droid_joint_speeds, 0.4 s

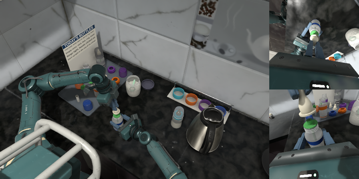R joints 67 7 -89 80 126 -19 119, 435 233 69, -1 97 -26, 100 1 0, 53. L joints 96 62 -79 111 103 -89 -15, 436 233 178, 11 -25 -96, 91 42 0, 10. Torso joints 356. Base. Camera 88 -248 998, 45 45 -77, 69 -72 -2

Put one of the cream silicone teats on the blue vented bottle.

[0.00, 0.00, 0.00, 0.00, 0.00, 0.00, 0.00, 0.58, -0.04, 0.00, -0.02, 0.04, -0.05, 0.05, -0.02, 0.92, 0.000, 0.000, 0.000, 0.000]
